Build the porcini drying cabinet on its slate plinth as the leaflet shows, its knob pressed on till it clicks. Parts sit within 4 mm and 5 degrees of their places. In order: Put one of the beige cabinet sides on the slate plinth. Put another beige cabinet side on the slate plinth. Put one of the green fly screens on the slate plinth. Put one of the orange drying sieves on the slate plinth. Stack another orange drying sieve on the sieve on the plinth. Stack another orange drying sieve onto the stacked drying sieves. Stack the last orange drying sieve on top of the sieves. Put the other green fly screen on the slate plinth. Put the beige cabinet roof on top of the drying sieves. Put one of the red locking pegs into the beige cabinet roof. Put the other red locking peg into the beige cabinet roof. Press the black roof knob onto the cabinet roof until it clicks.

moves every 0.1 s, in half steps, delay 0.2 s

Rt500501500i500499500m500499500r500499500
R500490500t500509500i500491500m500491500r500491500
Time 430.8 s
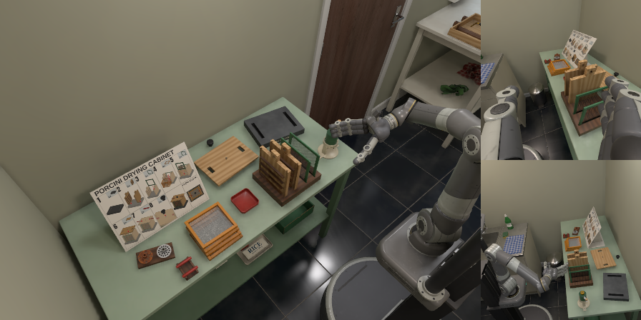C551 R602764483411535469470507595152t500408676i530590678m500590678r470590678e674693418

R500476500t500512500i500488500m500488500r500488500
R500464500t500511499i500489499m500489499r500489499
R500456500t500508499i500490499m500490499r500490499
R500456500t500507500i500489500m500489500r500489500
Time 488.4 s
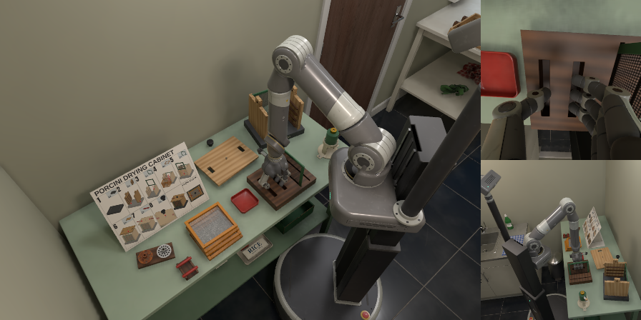C551 R534831486499600500579500562035t500469676i530527678m500527678r470527678e539663483

hold
Ri500502501m500502501r500503501
Rm500503501
Ri500503501r500504501
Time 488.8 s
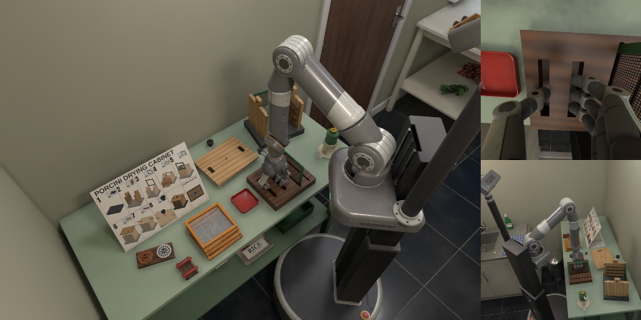C551 R533831486499600500579501562035t500468676i530527677m500526678r470526677e539663483

R500500500500500500500m500504501
R500488500
R498470499t500493501i500503501m500504501r500504501
R492456494500496500500t500497500i500501500m500501500r500501500
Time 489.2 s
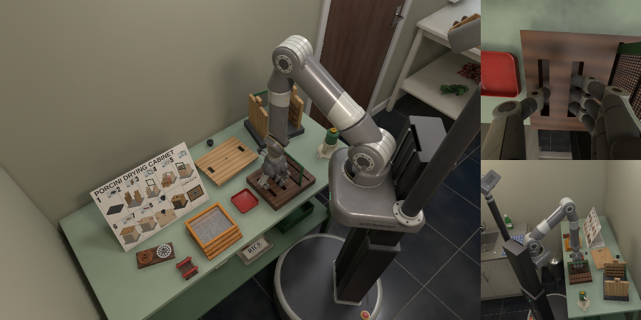C551 R533831486499600500579501562038t500466677i530528678m500528678r470528678e540662483

R484452487502488501500t500502499i500502500m500501500r500501500
R476460481502482501500t500496498i500510499m500509499r500509499
R473474479502478501500t500488499i500518500m500518500r500518500
R469482477502478501500t500479499i500524500m500525499r500525500
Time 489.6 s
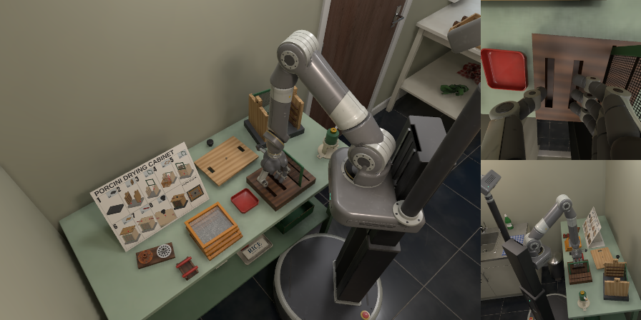C551 R531821484498600501575501566045t500462677i530530678m500530679r470530678e542653475

R470486475503478504500t500474500i500527500m500527500r500527500
R469490474503476504500t500472500i500528500m500528500r500528500
R469494474503476504500t500472500i500524500m500524500r500528500
R466496475503478504500t500470499i500525500m500525500r500528499
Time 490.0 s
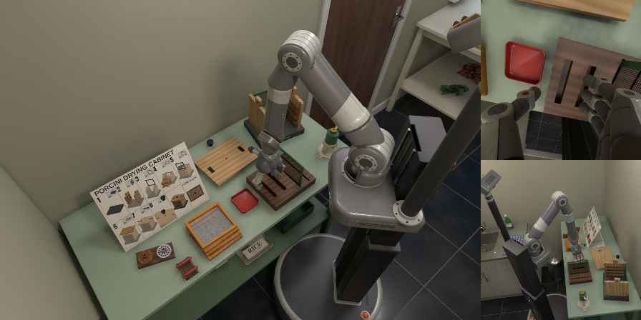C551 R524817479496600502562501578093t500442676i530557679m500558679r470558679e541651467

R467498473503478504500t500480500i500515500m500515500r500518499
R469498474503476504500i500511500m500511500r500510499
R469500474503476504500t500494499i500507499m500506499r500503500
R466500475503478504500t500497499i500505499
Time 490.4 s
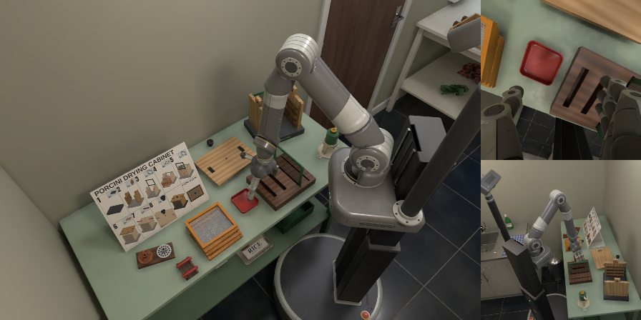C551 R518817473494600503549500587148t500413677i530584679m500584679r470587678e539651463

R466500475503478504500
R467500473502478505500
R469500474502478505500
R469500474503478504500
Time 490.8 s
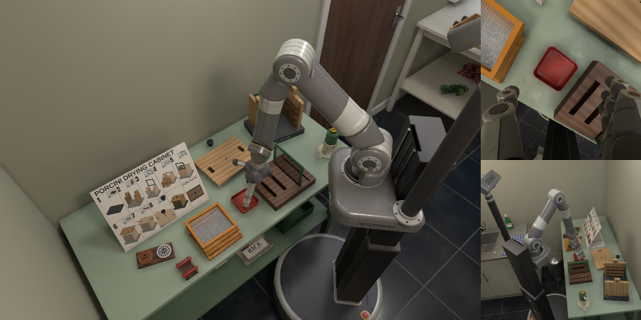C551 R510816468491599504533499595152t500408676i530590678m500590678r470591678e536651457

R469500474503478504500
R467500473503476506500
R468500476503476506500
R468500476503478504500
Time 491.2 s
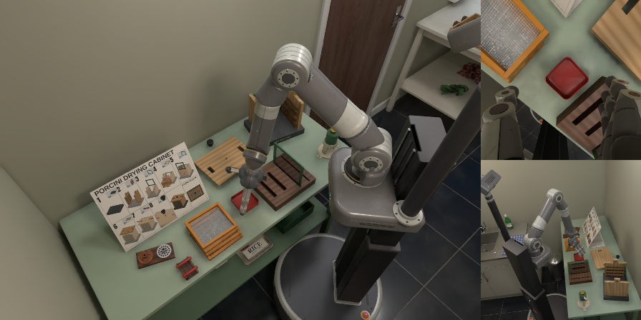C551 R503817462487599504516498599152t500407676i530591678m500590678r470590678e534652453

R467500473503478504500
R467500473504478502500
R467500473503478499500
R466500475501476498500
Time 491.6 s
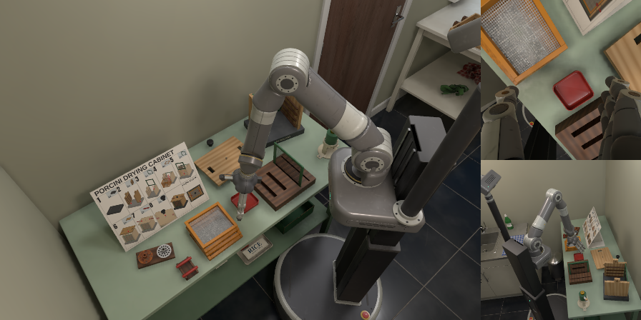C551 R495817456483598503498496600152t500407676i530591678m500590678r470590678e532653449

R466500475501476498500
R468500476502478496500
R467498473501478494500
R467498473502478492500
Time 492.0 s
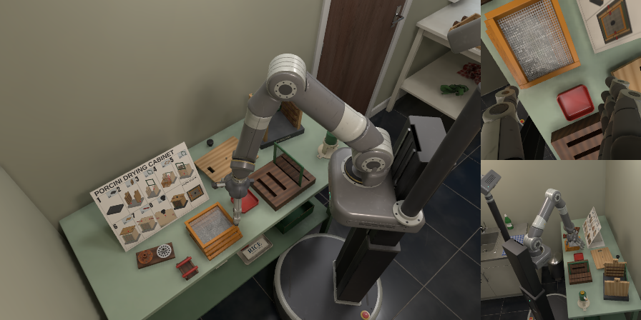C551 R487817449483599502477494597152t500407676i530591678m500590678r470590678e530655444

R467500478502480492500
R467500478500480491500
R466500475500478491500e487518502
R468500476502478492500e486518501
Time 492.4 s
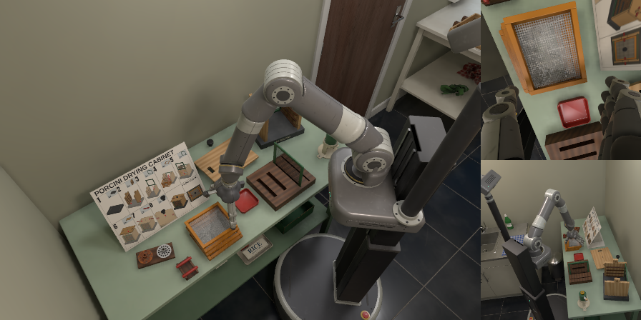C551 R481817444488599501463495593152t500407676i530591678m500590678r470590678e528657442

R468500476503480490500e484520496
R469500477500480491500e485520494
R475500480499482493500e487518495
R484498487500490496500e492510498
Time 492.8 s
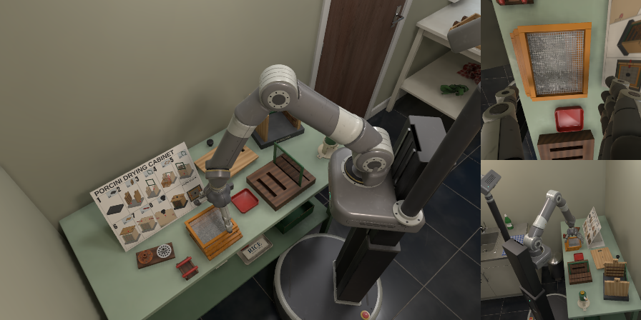C551 R473817438497600501446497584152t500407676i530591678m500590678r470590678e524662441

hold
R500500500
hold
hold
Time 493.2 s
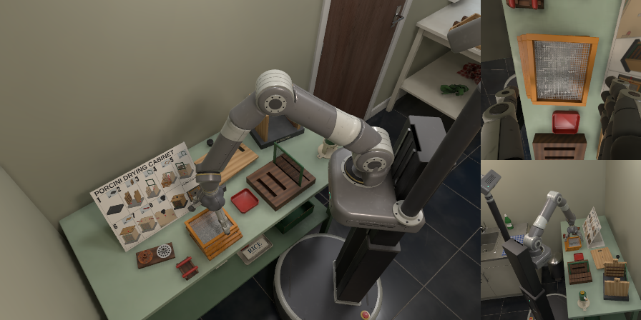C551 R470817436499600501441499581152t500407676i530591678m500590678r470590678e523664441

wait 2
R500512500
R502530501
R501542503502498501500
R501544503
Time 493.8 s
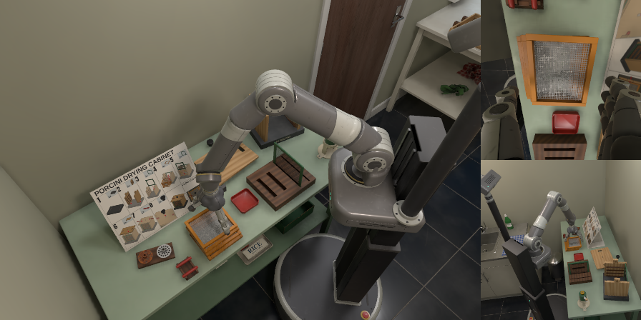C551 R470818436499600501441499581152t500407676i530591678m500590678r470590678e521666441

R502538501
R500532500
R500522500
hold
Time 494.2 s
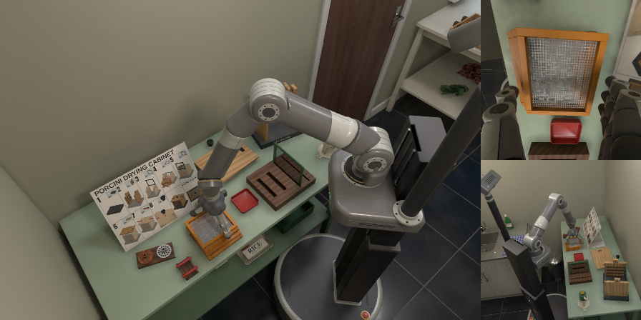C551 R470827436499600502440498580152t500407676i530591678m500590678r470590678e517672440

hold
hold
Rt500501500i500499500m500499500r500499500
Rt500510500i500490500m500491500r500491500
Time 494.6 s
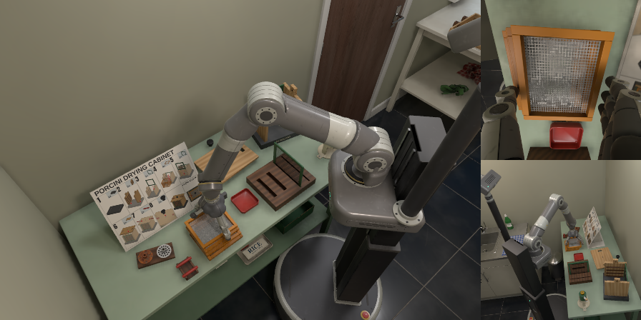C551 R470829436499600502440498580152t500407676i530591678m500590678r470590678e517673440

Rt500513500i500488500m500488500r500488500
Rt500512500i500488500m500489500r500489500
Rt500506501i500498500m500498500r500494500
Rt500509505i500496502m500496502r500497502
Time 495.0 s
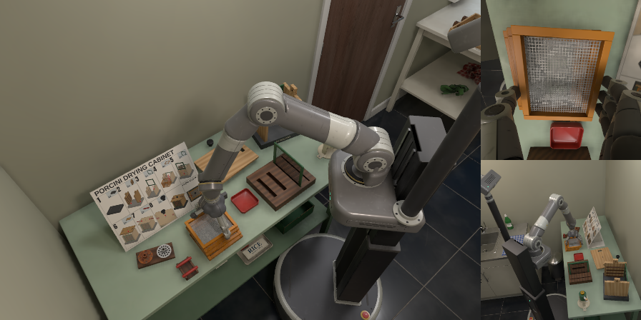C551 R470829436499600501440498580144t500414675i530581678m500581678r470581678e517673440

Rt500520507i500491503m500491503r500493503
Rt500528507i500486504m500486504r500488504
Rr500487503
R500492500t500528505i500484503m500485503r500485503
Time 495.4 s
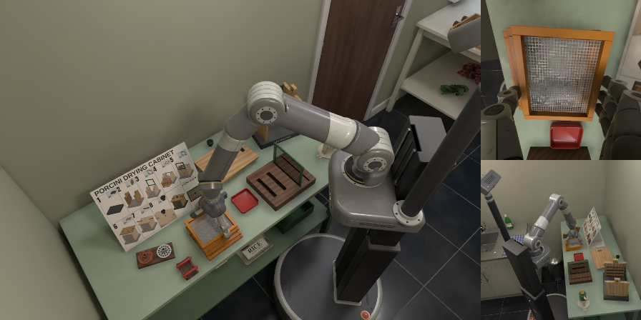C551 R470829436499600501440498580143t500415677i530581678m500581678r470581679e517673440

R500476500r500486502
R500462500
R500458500
R502468501
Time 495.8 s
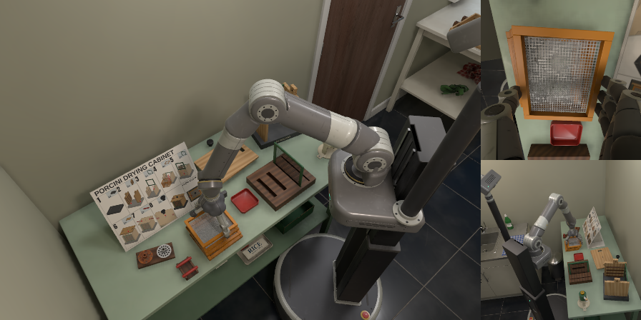C551 R470824436499600501440498580142t500415677i530580679m500580679r470580679e519669440

hold
hold
hold
hold
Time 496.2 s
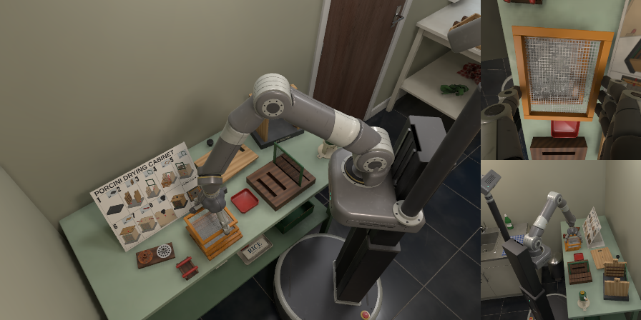C551 R470821436499600502440498580142t500415677i530580679m500580679r470580678e521666440

R511484513
R526468528499500502500
R540454544
R550444554501502503500
R555438559501502503500
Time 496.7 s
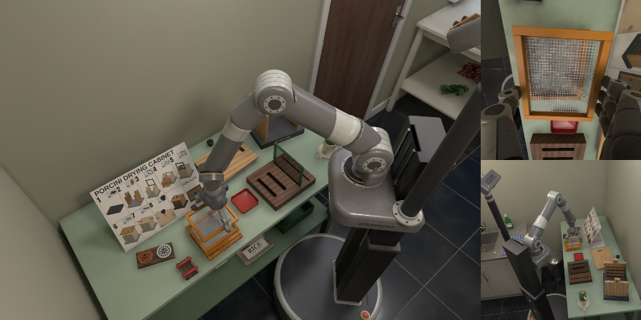C551 R474816440498600501440498580142t500415677i530580679m500580679r470580678e526660444

R555436559501500503500
R555438559501500503500
R555440559501500503500
R556442560502502501500
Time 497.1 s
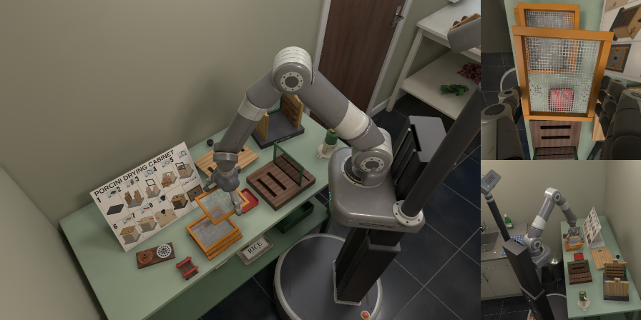C551 R486802453495600502441495580142t500415677i530580679m500580679r470580678e540646450

R559446563502502501500
R562454567502502501500
R562462570502502501500e567470527
R564470571502504501500
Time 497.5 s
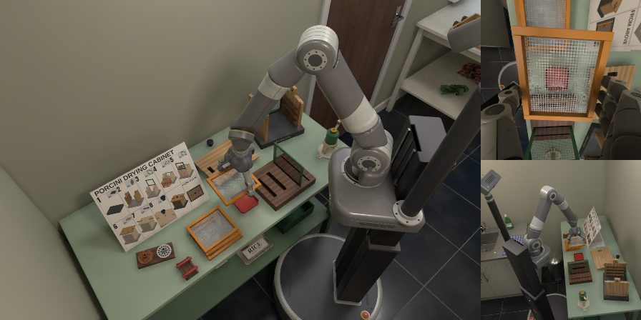C551 R498790467493600503442493581142t500415677i530580679m500580679r470580678e556636455

R567478574
R568486573503504499500
R567492574503506499500
R567496574503506499500t500527504r500486503
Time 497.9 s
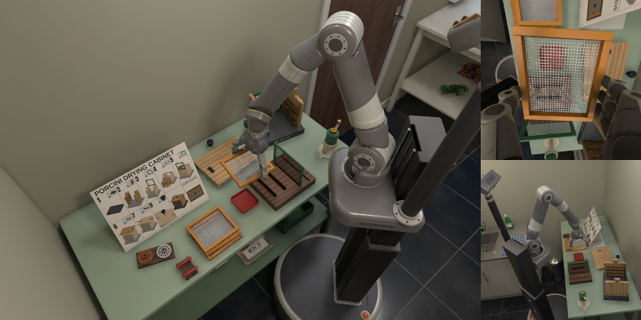C551 R511784481491600504443492582142t500415677i530580679m500580679r470580678e566632460

R568498575503504499500
R568500575501504498500
R569500574501506498500
R568500575501506498500
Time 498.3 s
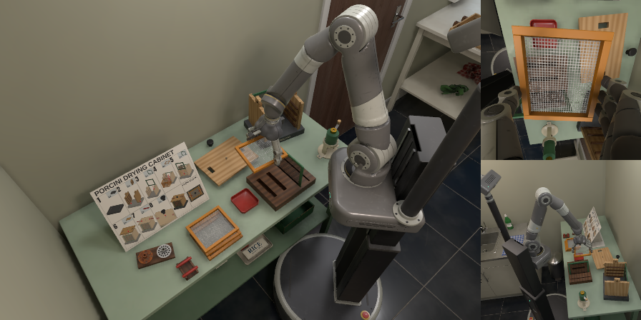C551 R526783498492599506446490584142t500415676i530580679m500580679r470580678e575630465

R568500575501506498500
R568498575499506497500
R568498575499504497500
R568502575497504496500
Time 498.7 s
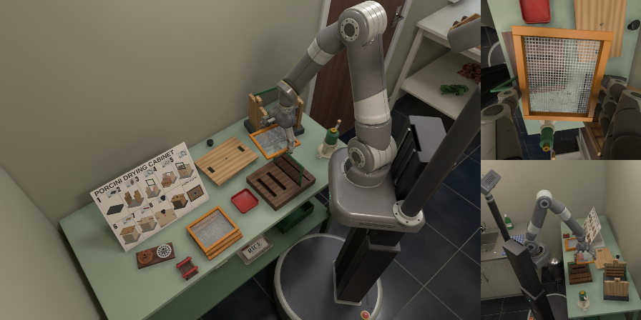C551 R543783517493600507450491586142t500415676i530580679m500580679r470580678e583631473

R567508574498506495500
R562524570500506496500e522524553
R555544562497504496500e518536564
R542568548496504498500
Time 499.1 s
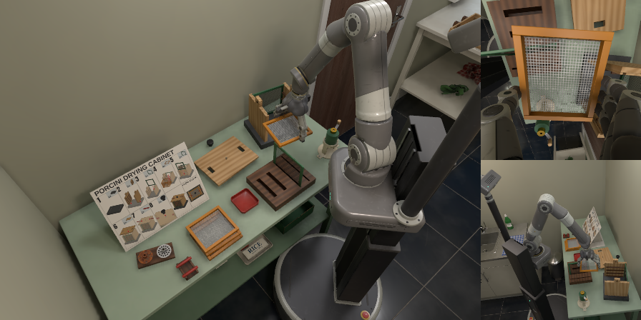C551 R557784532496600505453494588142t500415676i530580679m500580679r470580678e587633480

R526586532498502499500
R512596516498502499500
R504598505498502499500
R500598500498500499500
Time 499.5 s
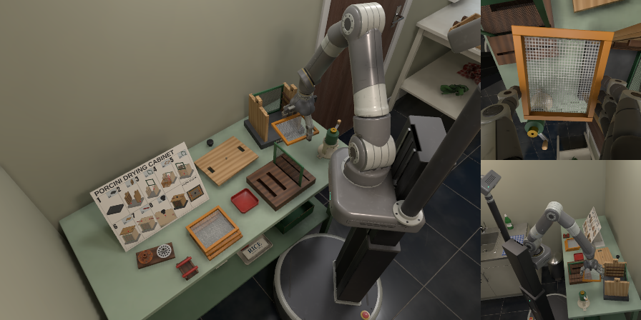C551 R566798543497600502455497589142t500415676i530580679m500580679r470580678e589644496

R497590501498500499500
R492564511
R489534521
R491512516
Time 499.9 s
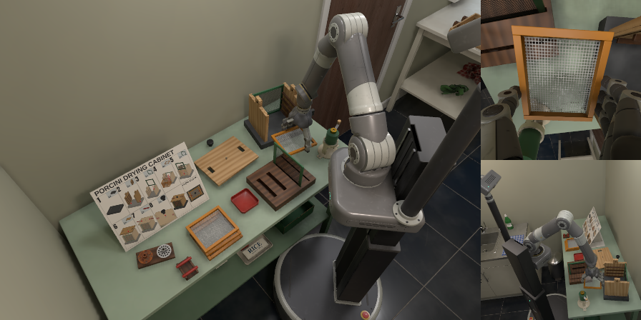C551 R567822544498600499456500590142t500415676i530580679m500580679r470580678e583662512

hold
hold
hold
hold
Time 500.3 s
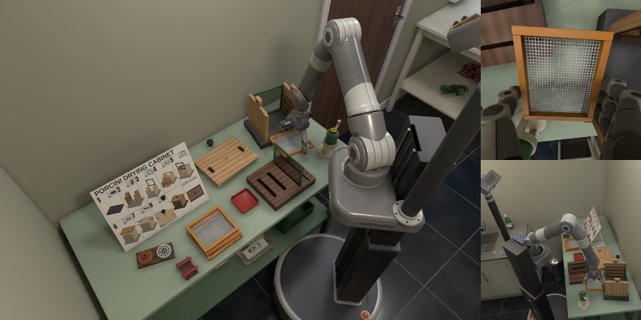C551 R565825547498600500456500590142t500415676i530580679m500580679r470580678e583664513

hold
R496500507
R491500516
R488500523501500498500
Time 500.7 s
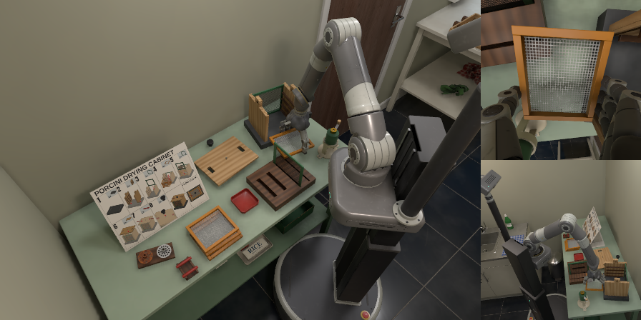C551 R565825547498600500456499590142t500415676i530580679m500580679r470580678e583664513

R488498527
R482498538i500486503r500485504
R476500549
R471502557
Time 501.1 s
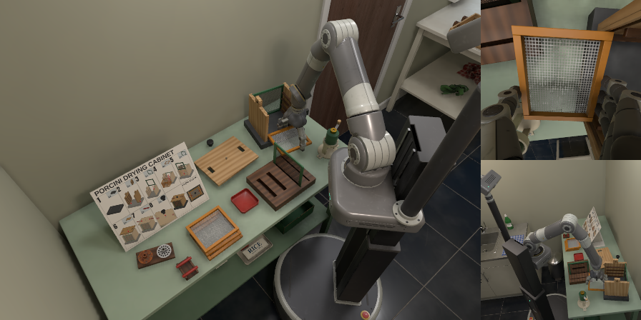C551 R562824554499600500456499590142t500415676i530580679m500580679r470580679e581667514

R471500559
R473500558
R473500558
R473502554
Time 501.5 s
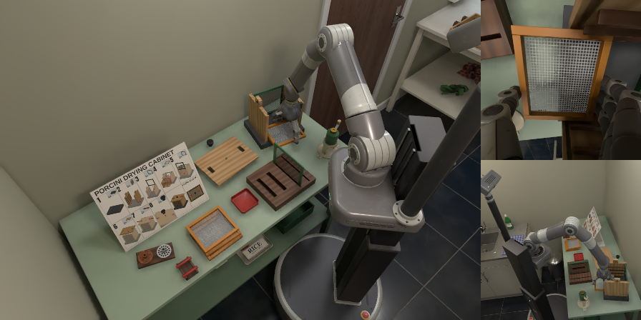C551 R556825566499600500456500590142t500415676i530580679m500580679r470580679e579671517

R477506547
R484508534
R489508524
R496504512
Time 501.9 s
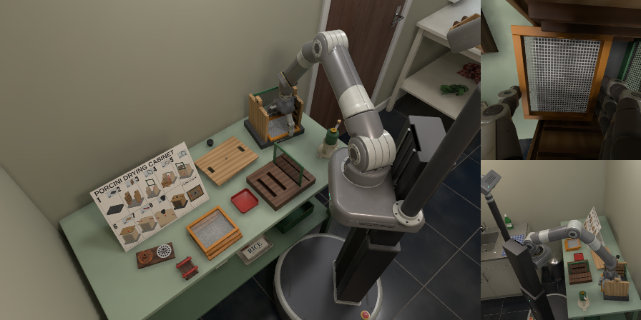C551 R551826577499600500456500590142t500415676i530580679m500580679r470580679e577679520

hold
R500500500
hold
Rt500520504i500489502m500489502r500489502
